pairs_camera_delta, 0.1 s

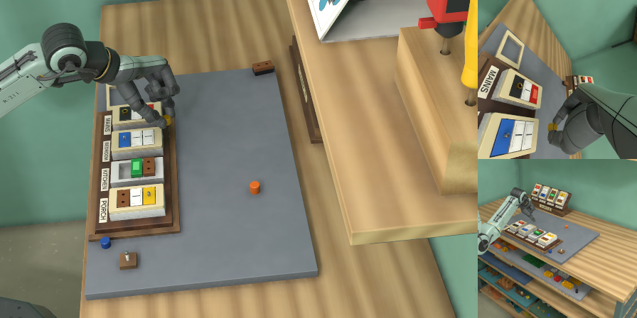R -146 -86 1529, 48 78 41, 47 -62 63, 3, tips 20 41 148, 22 74 150, 8 53 77, -14 50 69. Camera 1071, -5 -73 -68

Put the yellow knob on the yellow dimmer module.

position x=-6 y=+36 z=-38 rotation rx=+0.1 ry=+10.2 rz=+9.6 grip=-3 thumb thumb_x=+1 thumb_y=+10 thumb_z=-3 index index_x=+1 index_y=-10 index_z=-3 middle middle_x=+0 middle_y=+1 middle_z=-2 ring ring_x=+0 ring_y=+0 ring_z=-1
